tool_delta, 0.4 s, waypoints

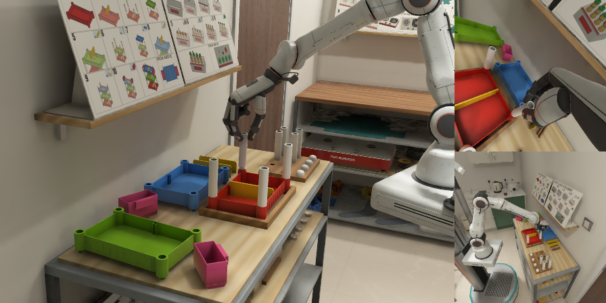R 72 476 1620, -3 100 1, -99 -3 -13, 14, tips 21 48 176, 33 81 177, 9 86 178, -15 62 79, -32 59 72. Base. Camera 667, 1 31 95, 100 -3 0

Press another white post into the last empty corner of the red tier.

R500500512500500500486t502524492i498491497m500487495r500500500l501500501 B500500500
